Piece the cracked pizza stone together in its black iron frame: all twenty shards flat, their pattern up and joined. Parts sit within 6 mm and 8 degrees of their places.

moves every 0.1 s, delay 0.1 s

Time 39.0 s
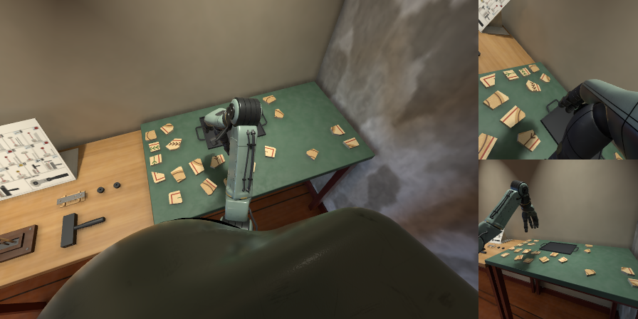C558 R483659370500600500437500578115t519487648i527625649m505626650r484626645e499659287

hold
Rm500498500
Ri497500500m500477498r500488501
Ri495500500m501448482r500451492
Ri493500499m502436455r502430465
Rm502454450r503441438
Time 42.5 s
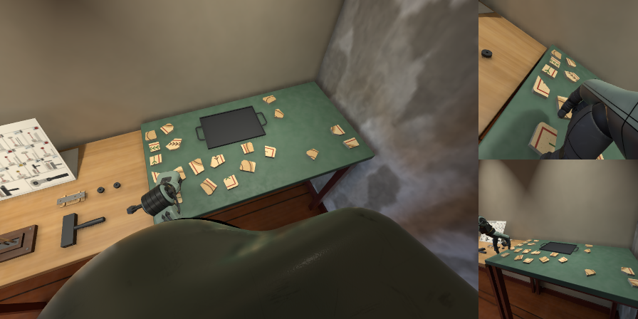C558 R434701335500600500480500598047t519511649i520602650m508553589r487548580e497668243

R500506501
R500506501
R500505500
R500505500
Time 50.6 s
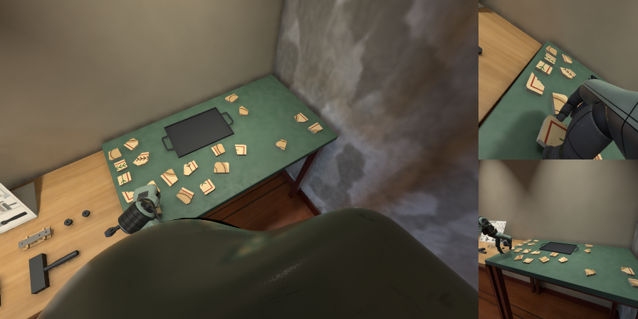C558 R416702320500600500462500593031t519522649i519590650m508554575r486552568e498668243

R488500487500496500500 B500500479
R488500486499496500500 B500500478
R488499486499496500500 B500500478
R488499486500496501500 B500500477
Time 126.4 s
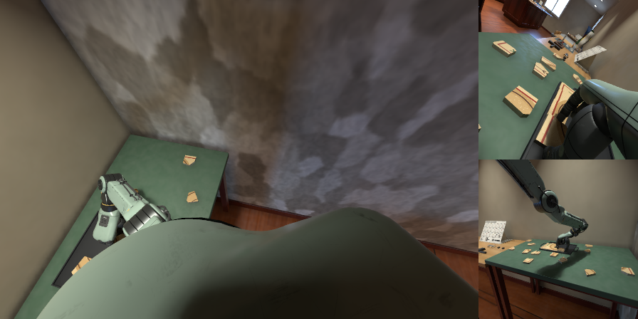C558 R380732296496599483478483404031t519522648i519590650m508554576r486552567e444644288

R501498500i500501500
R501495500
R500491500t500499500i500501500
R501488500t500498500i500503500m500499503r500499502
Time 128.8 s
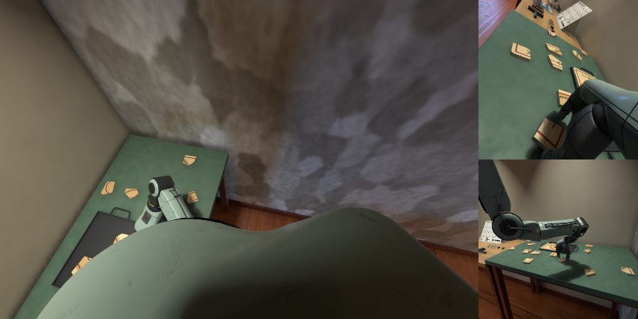C558 R418732304500600499436500423037t519517649i519595650m508553590r486548579e483666262

R500505500t501511500i501489500
Rt501500500i501497500m500500499
Rt501503499i501495499m500500497r500501498
Rt501507498i501491498m500499496r500500496
Rt500509498m500500496
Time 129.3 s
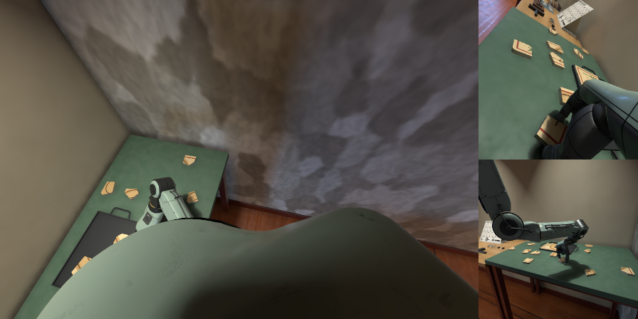C558 R417734304500600500436500423029t520523649i520588650m508553589r486548579e483666262

Rt500511498i501490498m500500496r500500497
Rm500500496r500500497
Rm500500496r500501497
R500498500m500500496r500501497
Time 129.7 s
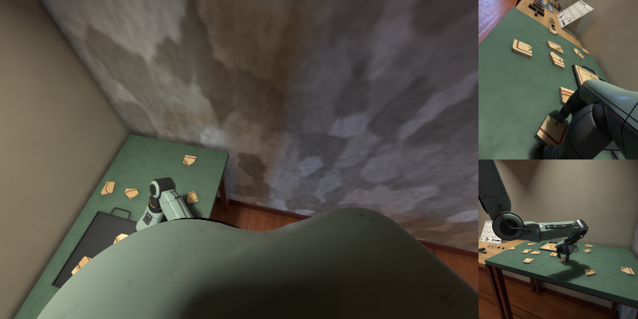C558 R417734304500600500436500423027t519524648i520587650m508553583r486548574e483666262

R500491500m500500496r500501497
R499485500500501500500
R494483501500506500500m500501497r500501497
R487484502500511500500
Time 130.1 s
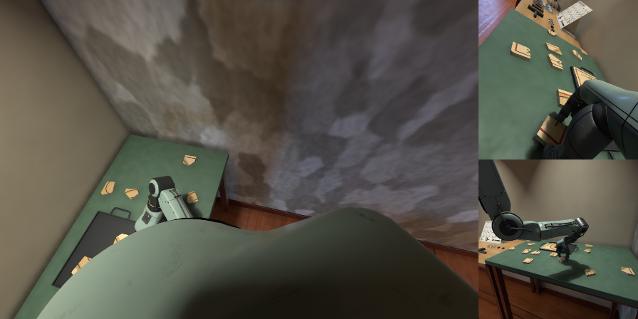C558 R417731304500600500435500424027t519524648i520587650m508553578r486550570e483666261

R478486504500517500500
R471489506500523500500m500501499r500502499
R466492507500527500500
R464494507500528500500
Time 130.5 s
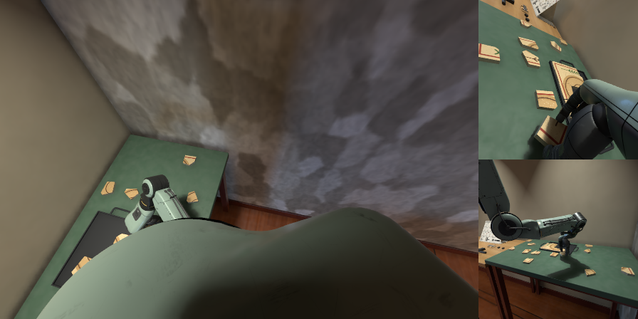C558 R408725306500600500418500443027t519524648i520587650m508554576r486551568e483666260

R463497506500529501500
R463500507501529501500
R466503506501527501500
R470505505501524502500
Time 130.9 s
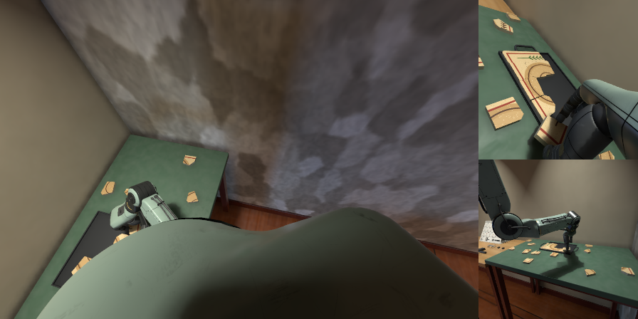C558 R392724309502600499401501483028t519524648i520587650m508554576r486552568e481666259

R478509504501518502500
R486510503501512501500
R493507502
R498502500501502501500
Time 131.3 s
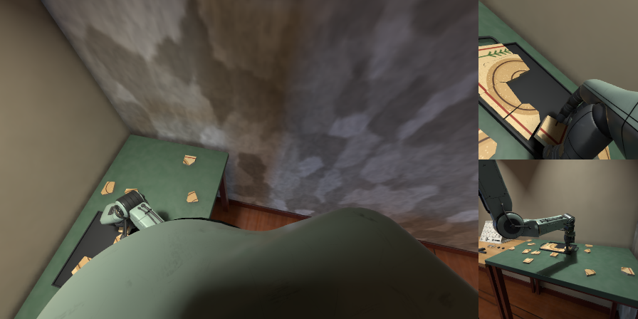C558 R382727310501600499401501512028t519524648i520587650m508554576r486552568e479666258

R500500500
hold
hold
R500504500
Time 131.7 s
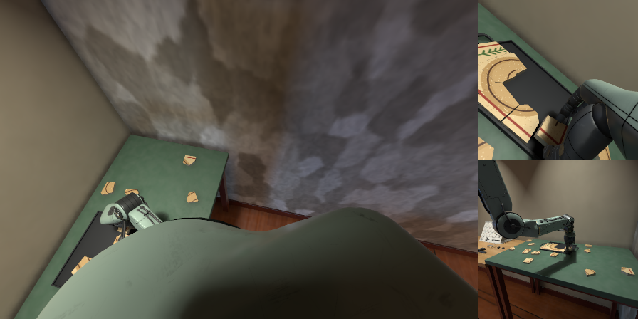C558 R381728311500600500401500514028t519524648i520587650m508554576r486552568e479666258

R499507501
R499507501
R500505500
R500504499
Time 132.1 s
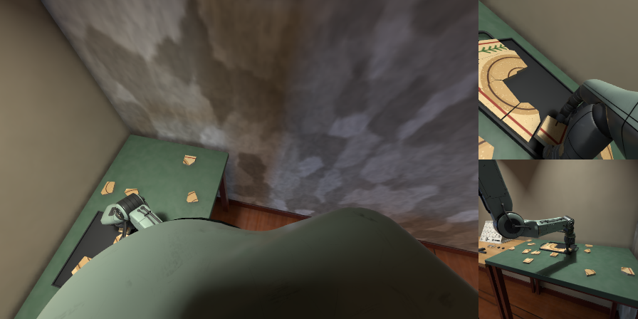C558 R381730311500600500401500513028t519524648i520587650m508554576r486552568e479666258

R500502498
R499500498
R499500498
R499502499499500497500
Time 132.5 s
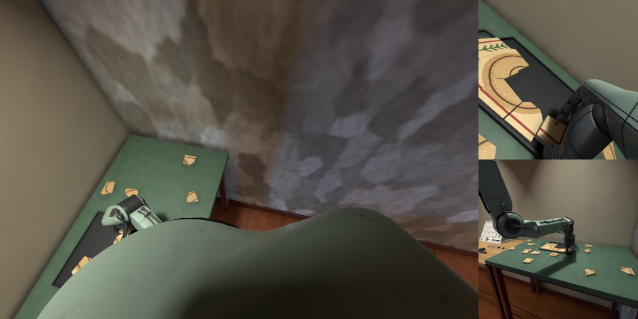C558 R381731310500600500401500513028t519524648i520587650m508554576r486552568e479666258

R499504500499500494500
R503503500499500495500
R509502498499500496500
R508501498500500498500
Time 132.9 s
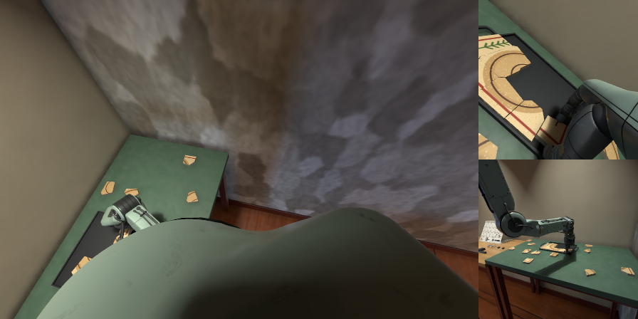C558 R381732310506600499401506513027t519524648i520587650m508554576r486552568e477665259

hold
Rt502510499
hold
hold
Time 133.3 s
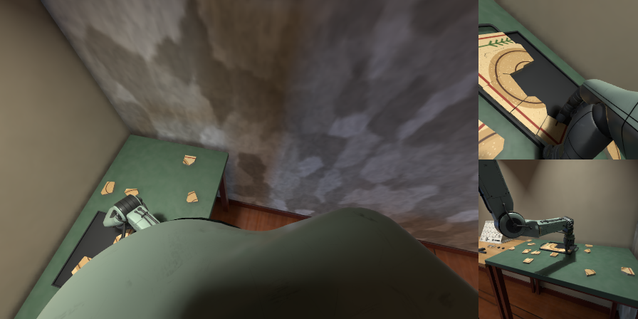C558 R383733309507600499401508513028t519524648i520587650m508554576r486552568e477666259

hold
Rt500505499i500495499
R501498499t499500500i500499500
R500497500t500499500i500501500
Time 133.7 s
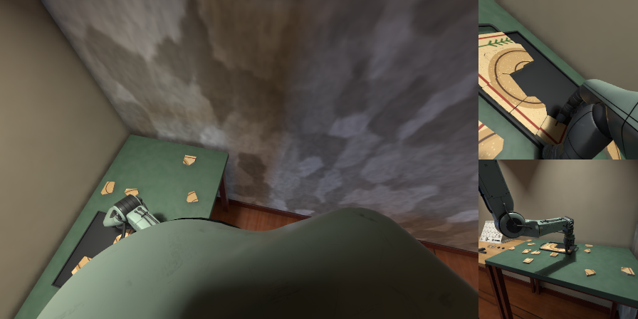C558 R383733309508600499401508513028t520524649i520587650m508554576r486552568e477665259

R500496500
R500492500t500499500i500501500
R501488498t500498500i500502500m500499502r500499502
R505487492499495500500t500495500i500506500m500499506r500498506
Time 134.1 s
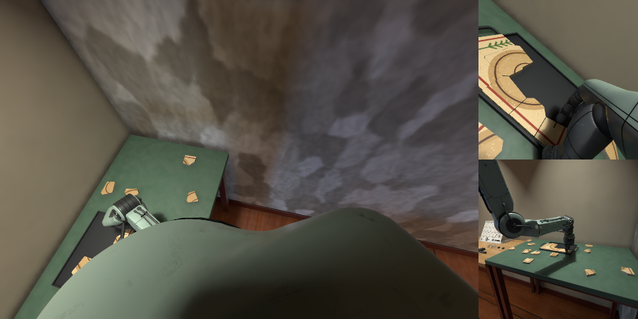C558 R383731309507600499401507513030t520522649i520588650m508554576r486552568e478666259

R510487485499489500500t500492500i500509500m500500507r500499506
R516488476498483501500t500490500i500511500m500500507r500499507
R521491469497479501500m500500507r500499506
R524493465497476500500m500499506r500498505
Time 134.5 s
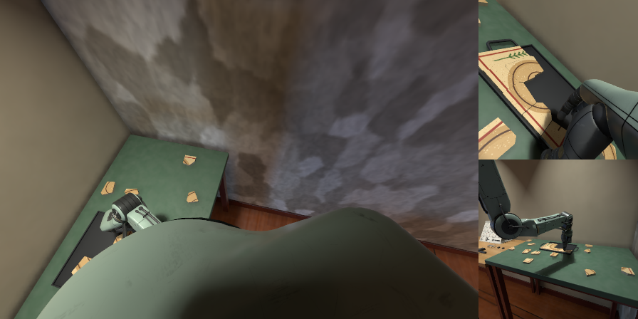C558 R388725303507600499400507498042t520515649i519598650m508554583r486550574e482666256

R526494461496473500500i500501500
R526496460496472500500
R526497460496473499500
R526498460495473498500
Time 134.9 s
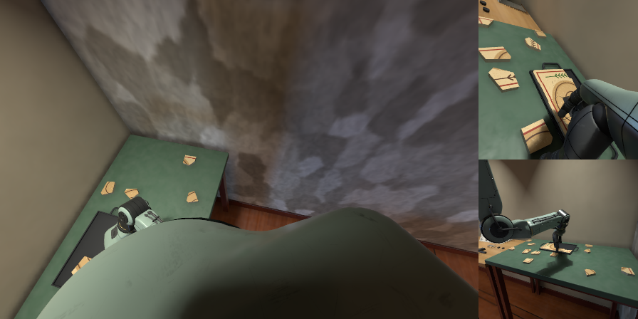C558 R399722286506600498409505459047t520510649i520602650m508553589r486549579e488667251

R526499460495472498500
R526501460496472498500
R526502460496472498500
R526503460496473497500
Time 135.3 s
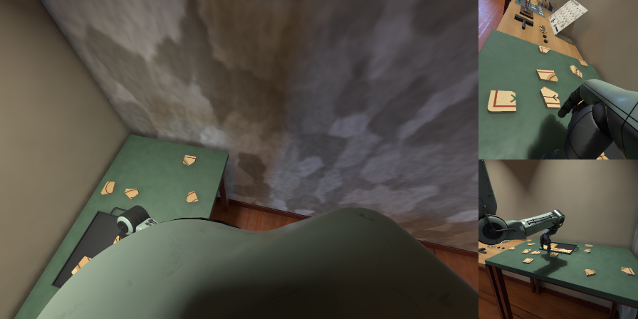C558 R411721268510599496434504425047t520510649i520602650m508553589r486548579e492668247

R525505460496473497500
R523506463496475497500
R521508467497478497500
R516509475498483498500
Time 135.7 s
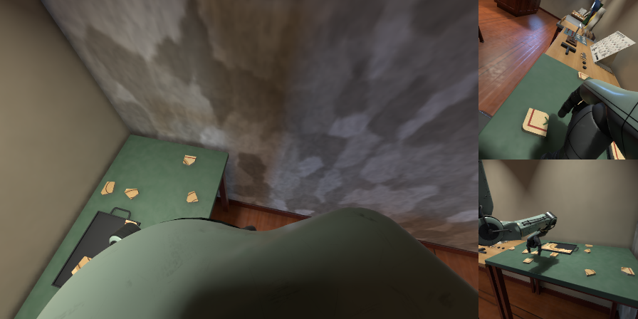C558 R422723251514599497469502405047t520510649i520602650m508553589r486549579e495668245

R510509483498489498500
R505506492498495499500
R501503498
hold
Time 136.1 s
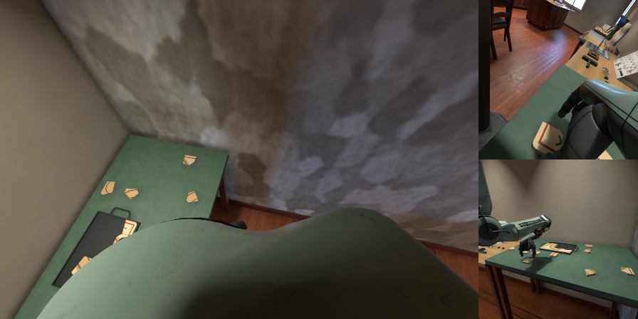C558 R427727243517599498487500401047t520510649i519602650m508553589r486549579e496668245

R500500500
hold
hold
R500511500t500504500i500496500
R500521500t500508500i500493500
